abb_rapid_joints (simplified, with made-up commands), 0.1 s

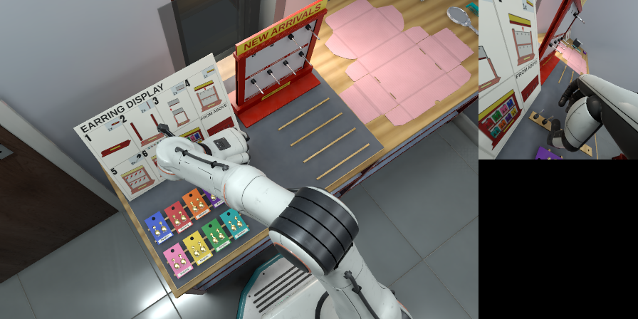R joints -16 32 101 -65 79 108, 609 5 86, 0 -6 -100, 1 -100 6, 21, tips 24 36 155, 24 96 157, 9 62 105, -14 57 93, -31 55 85. Torso joints 573. Base. Camera 259 200 1096, 30 -20 -93, -56 -83 0
MoveAbsJ [-16.2,32.0,101.4,-65.3,78.6,108.2], v10, fine, tool0;
g_MoveTo 21.4;
Set_thumb [23.7,36.5,154.5];
Set_index [24.1,96.3,156.6];
Set_middle [8.8,62.1,105.1];
Set_ring [-14.1,56.9,93.4];
Set_little [-30.7,55.2,85.0];
Set_torso [572.6];
Set_base [0.0,0.0,0.0];

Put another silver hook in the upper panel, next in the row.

MoveAbsJ [-16.2,33.1,101.1,-65.2,78.0,109.2], v50, fine, tool0;
g_MoveTo 14.8;
Set_thumb [24.7,41.5,154.6];
Set_index [25.1,91.3,156.6];
Set_middle [8.7,61.5,104.6];
Set_ring [-14.3,57.1,93.7];
Set_little [-30.0,55.3,85.1];
Set_base [0.1,-0.1,0.0];
